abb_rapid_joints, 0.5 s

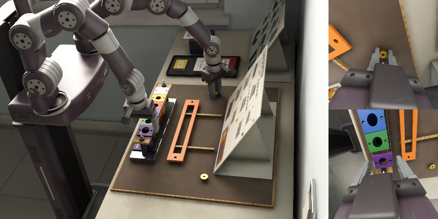R joints -6 2 55 101 26 23 -107, 350 -121 135, -1 17 -99, 100 -1 -1, 74. L joints 7 56 26 62 0 35 136, 536 248 27, 0 0 -100, 60 80 0, 23. Torso joints 755. Base. Camera 804 -1191 1071, -26 75 -60, 96 24 -12
T_ROB_R: MoveAbsJ [-5.8,2.1,54.9,101.2,25.6,23.1,-107.4], vmax, fine, tool0;
T_ROB_R: g_MoveTo 74.3;
T_ROB_L: MoveAbsJ [7.1,56.4,26.0,62.3,-0.1,35.2,136.1], vmax, fine, tool0;
T_ROB_L: g_MoveTo 22.9;
Set_torso [754.8];
Set_base [0.0,0.0,0.0];

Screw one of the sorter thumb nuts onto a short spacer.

T_ROB_R: MoveAbsJ [-5.0,2.2,58.0,99.3,30.3,22.3,-113.1], vmax, fine, tool0;
T_ROB_L: MoveAbsJ [7.1,56.4,26.0,62.4,-0.2,35.2,136.1], vmax, fine, tool0;
T_ROB_L: g_MoveTo 13.1;
Set_base [-0.1,0.0,0.0];
